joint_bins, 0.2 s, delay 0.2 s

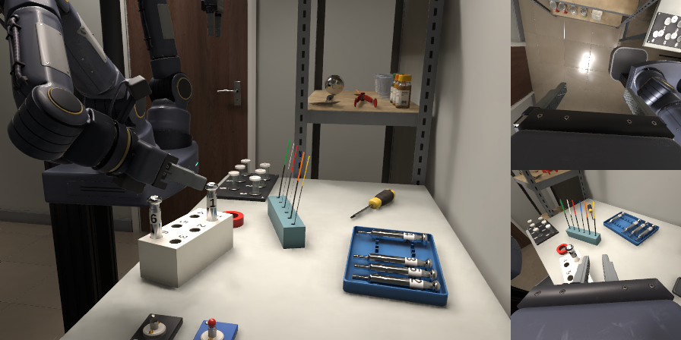R joints 90 34 29 76 30 87 -121, 331 -543 185, 57 68 -47, 73 -68 -8, 23. L joints 65 -22 7 79 -8 105 -62, 149 468 457, 0 0 -100, 0 -100 0, 110. Torso joints 564. Base. Camera 508 -1163 362, -12 96 -25, 99 13 0

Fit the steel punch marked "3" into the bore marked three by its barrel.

102 122 123 134 124 92 162 54 128 128 128 128 128 128 128 255 128 128 128 128
